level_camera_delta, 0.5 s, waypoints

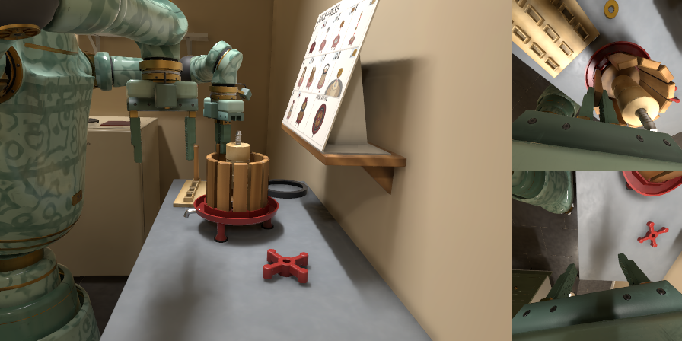R -151 131 612, 5 99 -11, 92 0 39, 76. L -77 172 900, 0 100 -1, 62 0 -79, 11. Base. Camera 362, 1 24 97, 100 -4 0

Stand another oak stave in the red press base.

R500500500 L500513501500500500489 B500500500
